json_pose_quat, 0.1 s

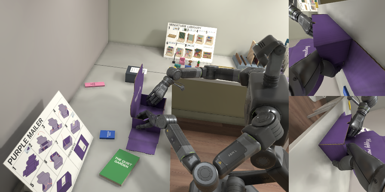R 617 -82 808, 58 4 -82, -8 100 -1, 11, tips 18 42 124, 21 68 125, 4 68 125, -13 67 122, -27 67 109. L 621 150 804, 77 14 -62, -13 99 6, 0, tips 15 -37 123, 20 -49 125, 3 -49 123, -13 -48 121, -28 -49 109. Base. Camera 367 1104 1658, 20 -81 -56, -95 -30 9
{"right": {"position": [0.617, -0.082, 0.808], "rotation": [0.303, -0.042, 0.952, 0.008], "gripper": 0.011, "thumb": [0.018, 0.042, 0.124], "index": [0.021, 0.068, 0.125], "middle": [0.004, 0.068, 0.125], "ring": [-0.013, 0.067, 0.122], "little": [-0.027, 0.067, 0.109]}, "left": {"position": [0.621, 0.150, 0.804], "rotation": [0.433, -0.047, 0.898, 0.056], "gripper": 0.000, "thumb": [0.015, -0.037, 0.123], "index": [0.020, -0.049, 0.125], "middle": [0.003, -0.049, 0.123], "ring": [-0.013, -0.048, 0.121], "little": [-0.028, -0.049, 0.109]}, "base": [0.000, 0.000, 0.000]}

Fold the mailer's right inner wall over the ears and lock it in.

{"right": {"position": [0.619, -0.079, 0.806], "rotation": [0.230, -0.048, 0.972, 0.008], "gripper": 0.000, "thumb": [0.018, 0.048, 0.123], "index": [0.021, 0.066, 0.125], "ring": [-0.013, 0.065, 0.121]}, "left": {"position": [0.618, 0.151, 0.796], "rotation": [0.420, -0.046, 0.904, 0.056], "thumb": [0.017, -0.059, 0.114], "index": [0.019, -0.032, 0.117], "middle": [0.005, -0.043, 0.121], "ring": [-0.012, -0.047, 0.121]}}
